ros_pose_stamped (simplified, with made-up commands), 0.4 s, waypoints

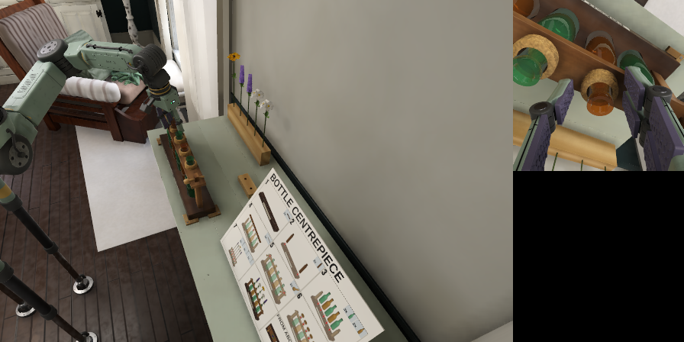R 691 65 177, 16 9 -98, -50 86 0, 50. Base. Camera 576 -786 781, 34 63 -70, 91 -41 6
pose: {position: {x: 0.6910, y: 0.0648, z: 0.1767}, orientation: {x: -0.259, y: 0.962, z: 0.023, w: 0.087}}
gripper: {position: 0.0504}
base: {forward: 0.0000, left: 0.0000, turn_left: 0.000}

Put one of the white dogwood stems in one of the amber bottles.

pose: {position: {x: 0.6894, y: 0.0598, z: 0.2137}, orientation: {x: -0.240, y: 0.966, z: 0.030, w: 0.090}}
